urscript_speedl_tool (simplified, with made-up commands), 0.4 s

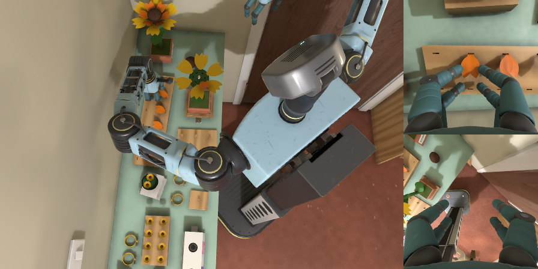R 202 931 722, -1 100 1, 79 0 62, 74, tips 19 -45 131, 19 45 131, -19 45 131, -19 -45 131. L -178 1240 564, 12 99 -2, -12 0 -99, 24, tips 19 19 131, 19 -21 131, -19 -19 130, -19 19 130. Base. Camera 1284, 0 95 30, 100 0 0

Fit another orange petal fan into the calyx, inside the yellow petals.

right: speedl(in_tool([0.000, 0.000, 0.000, 0.00, 0.00, 0.00]), a=5)
right: rq_move(84)
right: set_thumb([0.000, 0.000, 0.000])
right: set_index([0.000, 0.000, 0.000])
right: set_middle([0.000, 0.000, 0.000])
right: set_ring([0.000, 0.000, 0.000])
left: speedl(in_tool([0.007, 0.001, -0.119, -0.02, 0.00, 0.13]), a=5)
left: rq_move(208)
left: set_thumb([0.000, 0.000, 0.000])
left: set_index([0.000, 0.000, 0.000])
left: set_middle([0.000, 0.000, 0.000])
left: set_ring([0.000, 0.000, 0.000])
set_base([0.000, 0.000, 0.000])
